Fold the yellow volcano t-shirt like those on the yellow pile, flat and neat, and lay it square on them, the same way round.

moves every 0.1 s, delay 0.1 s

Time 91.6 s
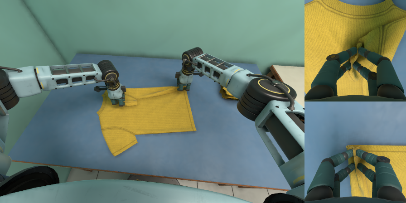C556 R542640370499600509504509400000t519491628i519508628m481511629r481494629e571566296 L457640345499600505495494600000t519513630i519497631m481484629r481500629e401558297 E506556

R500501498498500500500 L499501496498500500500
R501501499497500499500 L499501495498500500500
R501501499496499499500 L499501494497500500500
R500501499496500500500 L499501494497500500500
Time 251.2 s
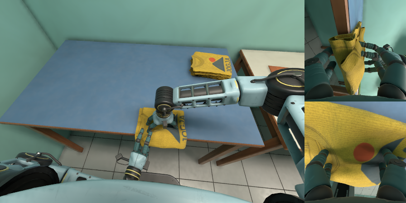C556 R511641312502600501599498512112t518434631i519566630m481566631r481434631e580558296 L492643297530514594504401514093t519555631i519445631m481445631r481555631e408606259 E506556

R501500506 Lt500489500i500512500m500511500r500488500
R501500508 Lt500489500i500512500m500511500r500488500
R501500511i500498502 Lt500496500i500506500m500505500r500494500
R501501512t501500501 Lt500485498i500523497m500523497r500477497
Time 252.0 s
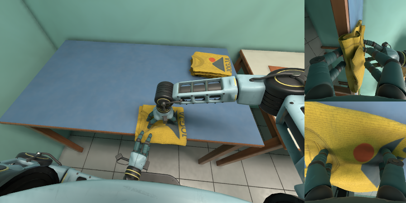C556 R512641317502600501599498512112t519433631i519566632m481566631r481434631e579558296 L493643297530514594504401514045t519532631i519471630m481470631r481529630e408606260 E506556

L500497498m500491501
L500496497501502500500e499499504
R500501500 L500495496501502500500i500498500
L500495496502502499500
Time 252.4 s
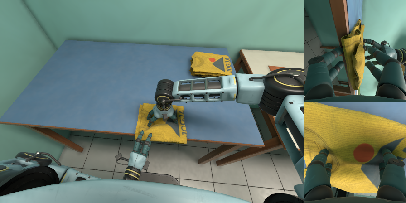C556 R512641319502600501599498512112t519434631i519566631m481566631r481434631e579558296 L492643296531513594504401513054t519536631i519465631m481465631r481534631e407605260 E506556

L500494498502502499500r500501500
L501494499502502499500
L501494500502502499500
L501494501502502500500
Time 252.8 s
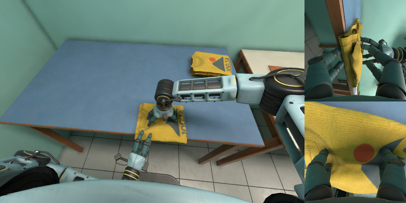C556 R512641319502600501599498512112t519434631i519566631m481566631r481434631e579558296 L493641296533511594504401511055t519536631i519464631m481465631r481535631e406604261 E506556

L501495501502502500500
L501495502502502500500
L500496502501502499500
hold
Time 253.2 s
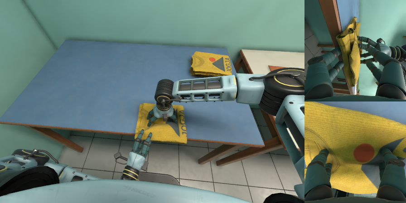C556 R512641319502600501599498512112t519434631i519566631m481566631r481434631e579558296 L493639296535509593504400509055t519536631i519464631m481465631r481535631e405603262 E506556

hold
hold
L501502500
L501504500
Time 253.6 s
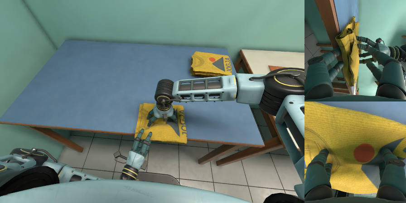C556 R512641319502600501599498512112t519434631i519566631m481566631r481434631e579558296 L493639297536509593503400508055t519536631i519464631m481465631r481535631e405603262 E506556

L501506500
R500500498 L500506500
R500500497
R500500496 L500502500
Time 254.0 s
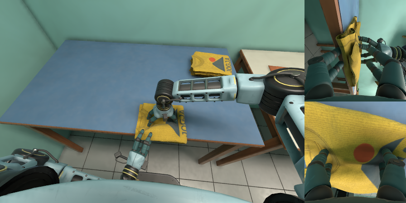C556 R512641319502600501599498512112t519434631i519566631m481566631r481434631e579558296 L493640297536509593503400508055t519536631i519465631m481465631r481535631e405604262 E506556

R500501494t499500500
R500501493
R500501492
R500500492
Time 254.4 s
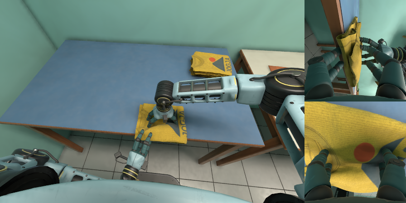C556 R511641317502600501599498512112t518434631i519566631m481566631r481434631e579558296 L493641297536509593503400509054t519536631i519465631m481465631r481535631e406604262 E506556

R500500492 L501498499
R500500492t501500500
R500501492 L501496499
R500501492 L500496500
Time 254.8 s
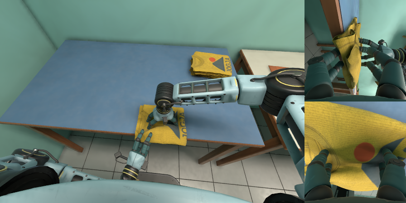C556 R511641315502600501599498512112t519434631i519566631m481566631r481434631e579558296 L493640296536509593503400509055t519536631i519464631m481465631r481535631e405604261 E506556

R499500492i500498501 L500496500
R499500492 L500496500
R499500492
R500501492i500497501 L500497499
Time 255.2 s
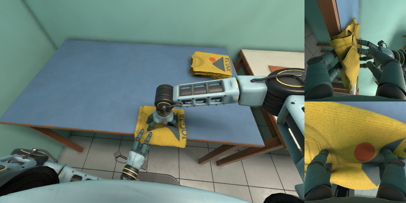C556 R511641313502600501599498512112t519434631i519567631m481566631r481434631e580558296 L493639297536509593503400509056t519536631i519463631m481464631r481535631e405603262 E506556

R500501493 L501497499
R500501494 Li500502500
hold
Li500502500
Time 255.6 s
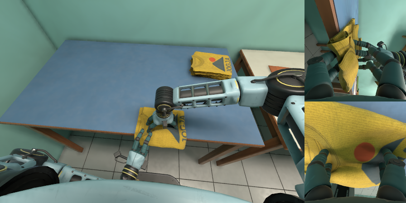C556 R511641311502600501599498512112t519434631i519566631m481566631r481434631e580558296 L493638297536509593503400509056t519536631i519464631m481464631r481535631e405603262 E506556

L500499500
Li500502500
hold
Ri500497502
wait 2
L500501499t500495500i500505500m500505500r500495500
Ri500496501 L500502499
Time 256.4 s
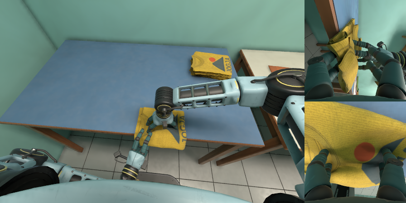C556 R511641311502600501599498512112t519434631i519566632m481566631r481434631e580558296 L493638297536509593503400509054t519535632i519464631m481465631r481535631e405603262 E506556

L500503499t500495500i500505500m500505500r500495500
L501503499t500494500i500505500m500505500r500495500
L501503499t500494500i500505500m500505500r500495500
L501503500t500494500i500505500m500505500r500495500
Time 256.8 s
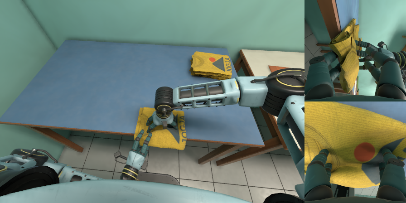C556 R511641311502600501599498512112t519434631i519566631m481566631r481434631e580558296 L493639296536509593503400509042t519528632i519469631m481471631r481529631e405603261 E506556

L500504500t500494500i500505500m500505500r500495500
L500504500t500494500i500505500m500505500r500494500
L500504500t500494500i500505500m500506500r500494500
L500503500t500494500i500505500m500506500r500494500
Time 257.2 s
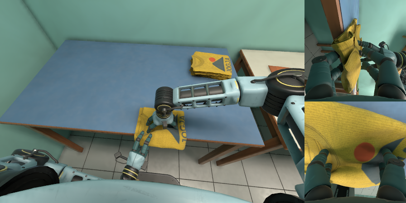C556 R511641311502600501599498512112t519434631i519566631m481566631r481434631e580558296 L493641296536509593503400509030t519520632i519474631m481476631r481523631e405604261 E506556

L500503500t500494500i500505500m500506500r500494500
L500503500t500494500i500505500m500506500r500494500
L500503500t500494500i500505500m500506500r500494500
Ri500497501 L501504500t500494500i500505500m500506500r500494500
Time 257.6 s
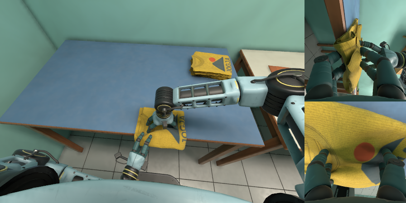C556 R511641311502600501599498512112t519434631i519566631m481566631r481434631e580558296 L493642296536509593503400509020t519514632i519478631m481482631r481517631e406604261 E506556

L501504500t500494500i500505500m500506500r500494500
L501503500t500494499i500505500m500506499r500494499
L500502500t500494499i500504500m500507499r500493499
L500502500t500494499i500504500m500507499r500493499
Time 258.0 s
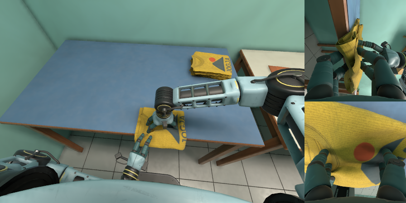C556 R511641311502600501599498512112t519434631i519566631m481566631r481434631e580558296 L493643296536509593503400509008t519506631i519483631m481486632r481513632e406604261 E506556

Li500505500r500493499
Lt500495500m500502499r500497499
R500500499 Lt500499500i500505500
Li500506500
L501500501
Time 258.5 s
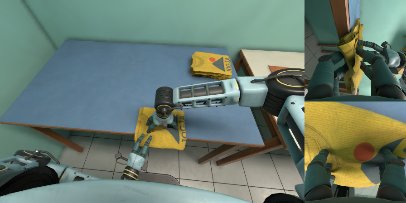C556 R511641311502600501599498512112t519434631i519566631m481566631r481434631e580558296 L493644296536509593503400509005t519506632i519485632m481486632r481513633e406604261 E506556

Li500507499
Li500508499
hold
Li500508499
Li500509498
Li500510498
hold
R500499499
R501495500 Lt500496498i500506498r500495498
R501491500 Lt500484492i500524488m500521490r500478489
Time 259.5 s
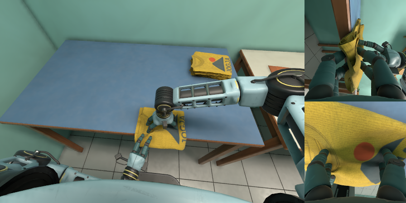C556 R511640311502600501599498512112t519434631i519566631m481566631r481434631e580558296 L493644296536510593503400509005t519507633i519486633m481486632r481513632e407605261 E506556

R501486501i500497501 Lt500473483i500539474m500537476r500462475
R500482501 Lt500466475i500547460m500545463r500455462
R500479502i500501500e501487501 Li500546461m500543464
R499479503500501500500i500502499 Lm500543465
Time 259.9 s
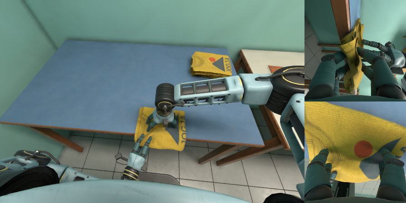C556 R511636311501600501599499512112t519434631i519563632m481566631r481434631e581556296 L493644296536509593503400509001t519506632i519488632m481489631r481510631e406605261 E506556

R498480504 Lt499468476r500456463
R497483504500502500500
R497485504i500501500 Lm500542465
R498489503
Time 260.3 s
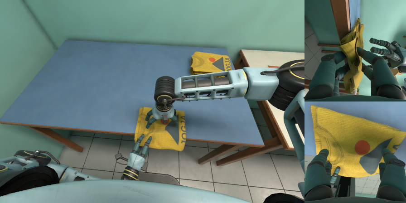C556 R510629313501600501599499511112t519434631i519566631m481566631r481434631e581552296 L493644296536509593503400509001t519506631i519488632m481489631r481510631e407605261 E506556

R499494502
hold
hold
hold
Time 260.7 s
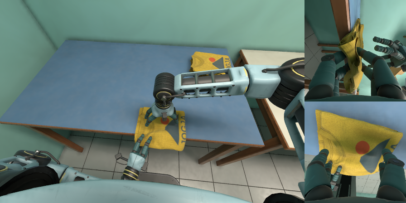C556 R510628314501600501599499510112t519434631i519566631m481566631r481434631e581552297 L493644296536509593503400509001t519506631i519488632m481489631r481510631e407605261 E506556

hold
hold
hold
R500500500
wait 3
R498499501500501500500t500512500i500488500m500488500r500512500
R496498503500502499500
R493496505500503499500t500511500r500511500
R492495506500503499500t500510499i500490499m500491499r500511499
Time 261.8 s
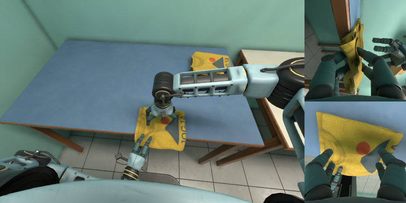C556 R509627315502600501600498509094t519446631i519555632m481556632r481445631e579552297 L493644296536509593503400509001t519506631i519488632m481489631r481510631e407605261 E506556

R490495508500503499500t500511500i500490500m500490500r500511500
R488495509500504499500t500511500i500489500m500489500r500511500
R487496510500504499500t500511500i500489500m500489500r500512500
R486496511500505499500t500504500i500490500m500490500r500505500
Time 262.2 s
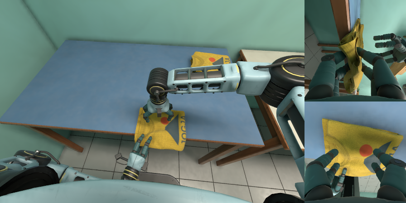C556 R505626318503600500600497504070t519458631i519544631m481545632r481457631e574551298 L493644296536509593503400509001t519506631i519488632m481489631r481510631e407605261 E506556

R485497511500505499500t500504500i500496500m500496500r500505500
R484497512500505498500t500502500i500496500m500496500r500504500
R483498512500505498500t500504500i500495500m500495500r500506500
R483499512500505498500t500513498i500480497m500480497r500520497
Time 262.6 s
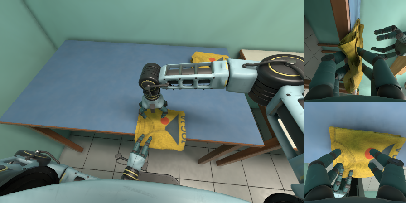C556 R500625322505600500600495499059t519463631i519538631m481539632r481462631e568552299 L493644296536509593503400509001t519506631i519488632m481489631r481510631e407605261 E506556

R483501511501504497500t500505499i500493499m500494499r500507499
R484502511501503497500t500497500i500503500m500503500r500497500
R485503510501503497500
R486503510500503497500r500492501
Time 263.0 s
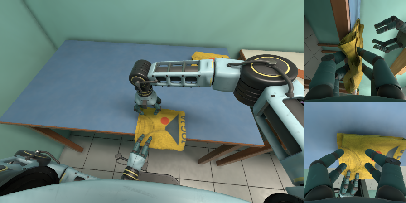C556 R494626325509600499599491495053t519465631i519533631m481534631r481467631e559553300 L493644296536509593503400509001t519506631i519488632m481489631r481510631e407605261 E506556

R487503508500503498500
R488503507501502498500
R491503505501502499500
R493503504501501499500
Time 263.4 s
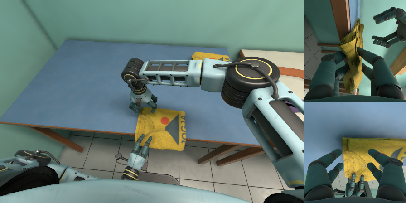C556 R490627328512599499599488492057t519463631i519536631m481537631r481463631e552554299 L493644296536509593503400509001t519506631i519488632m481489631r481510631e407605261 E506556

R496502503
hold
hold
hold
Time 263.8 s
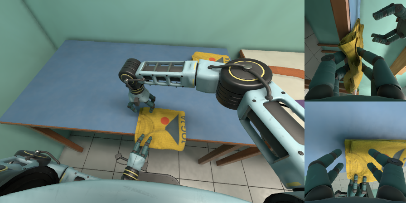C556 R489627329512599500599488491057t519463631i519536631m481537631r481463631e550554299 L493644296536509593503400509001t519506631i519488632m481489631r481510631e407605261 E506556

hold
R500502499
R500504499
R500506499
R501508500
R501509500500501501500
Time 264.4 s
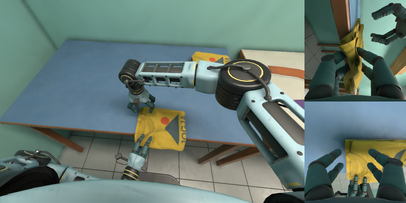C556 R489629329512599500599488491057t519463631i519536631m481537631r481463631e550555299 L493644296536509593503400509001t519506631i519488632m481489631r481510631e407605261 E506556

R501511500
R501512500
R500514499500500501500
R500514499
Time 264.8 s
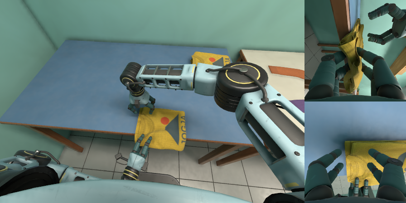C556 R489632329511599499599489490057t519463631i519536631m481537631r481463631e550557299 L493644296536509593503400509001t519506631i519488632m481489631r481510631e407605261 E506556

R500514500
R501513500501500501500
R501512500501500502500
R501511500
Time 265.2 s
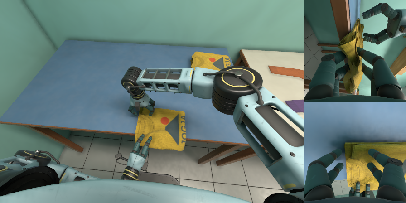C556 R489637329510599500599490490057t519463631i519536631m481537631r481463631e549560298 L493644296536509593503400509001t519506631i519488632m481489631r481510631e407605261 E506556

R501510500
R500509500
R500507499
hold
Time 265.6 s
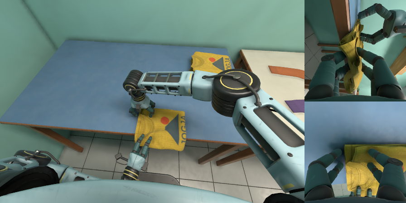C556 R489640329509600500599491490058t519463631i519537631m481537631r481463631e549561298 L493644296536509593503400509001t519506631i519488632m481489631r481510631e407605261 E506556

hold
R501501500m500499500
hold
Ri500501500
hold
Rt500505500i500495500m500495500r500505500
Ri500495500
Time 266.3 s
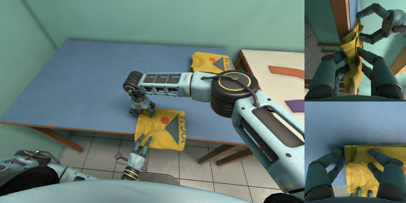C556 R489641329510600500599490490058t519463631i519537631m481538631r481463631e549562298 L493644296536509593503400509001t519506631i519488632m481489631r481510631e407605261 E506556

R502500499t500505500i500495500r500505500
R503500499500500500500t500505500i500495500m500495500r500505500
R503501499500500499500t500505500i500495500m500495500r500505500
R504501500t500505500i500495500m500495500r500505500
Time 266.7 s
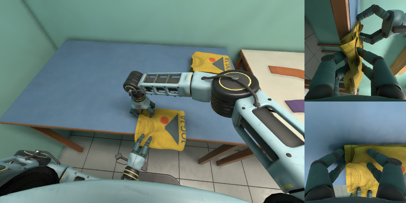C556 R489641329510600500599490490047t519469631i519533631m481535631r481469631e549562298 L493644296536509593503400509001t519506631i519488632m481489631r481510631e407605261 E506556

R504501499500500498500t500505500i500495500m500495500r500505500
R504500499t500505500i500495500m500495500r500506500
R504501499500500498500t500505500i500495500m500495500r500506500
R504501499t500505500i500495500m500495500r500506500
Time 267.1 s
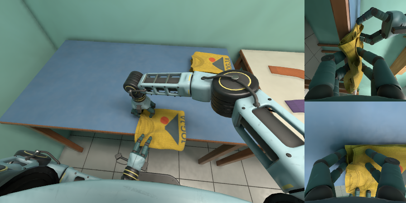C556 R490641329512599500599488490037t519475631i519529631m481531631r481474631e549561298 L493644296536509593503400509001t519506631i519488632m481489631r481510631e407605261 E506556

R504501500499500498500t500505500i500494500m500495500r500506500
R504501499t500505500i500494500m500495500r500506500
R504501499t500505500i500494500m500495500r500506500
R505501499500500499500t500505500i500494500m500495500r500506500
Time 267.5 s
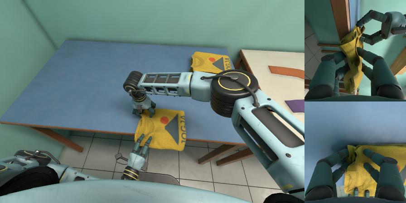C556 R491641329514599499599486490027t519481631i519524632m481527631r481480632e549561298 L493644296536509593503400509001t519506631i519488632m481489631r481510631e407605261 E506556

R505501499500500498500t500505500i500494500m500495500r500507500
R505501499t500505500i500494500m500495500r500507500
R504501499500500498500t500506500i500493499m500495500r500507499
R504501499500500498500t500506500i500493499m500495500r500508499
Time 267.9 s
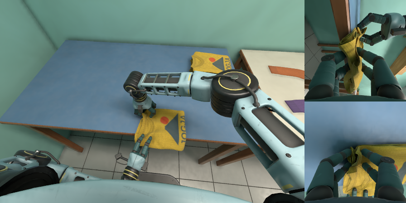C556 R493641329516599499598484490017t519486631i519520632m481523631r481485632e549561298 L493644296536509593503400509001t519506631i519488632m481489631r481510631e407605261 E506556

R505501499t500506500i500493500m500494500r500508499
R505501499500500498500t500506499i500494499r500507499
Rt500507499i500493499m500494499r500507499
R503502499t500505499i500492499m500494499r500507499
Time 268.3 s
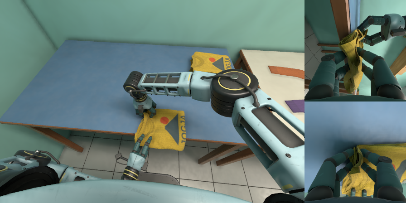C556 R494641329518598499598482490010t519491632i519517632m481520632r481490632e548561298 L493644296536509593503400509001t519506631i519488632m481489631r481510631e407605261 E506556

Rt500502499i500497499m500494499r500507499
Rm500496500r500503499
Rt500516492i500477489m500479491r500522488
R502502500t500527484i500461476m500463479r500537473
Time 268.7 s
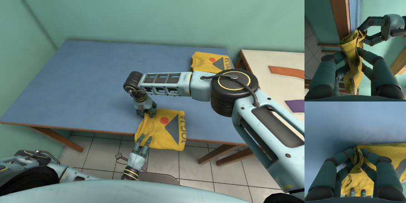C556 R494641329519598499598481490007t519492631i519516632m481518632r481493632e548561298 L493644296536509593503400509001t519506631i519488632m481489631r481510631e407605261 E506556

Rt500533477i500453463m500454466r500544460
Ri500454464m500456467r500542462
Rt500530478
Rr500540463
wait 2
R501500499500499500500 L501498501501500501500
R501498499 L501496501501500502500
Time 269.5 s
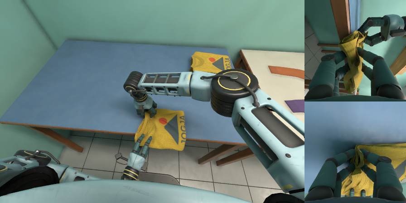C556 R494641329519598499598481490004t518495630i519515631m481516631r481496631e548561298 L493644296536509593503400509001t519506631i519488632m481489631r481510631e407605261 E506556

R502496500500500499500 L501493501500500503500
R502494500 L501491502500501504500
R502491500500500499500 L502489502500501505500
R503489499500500499500 L502489501500501506500
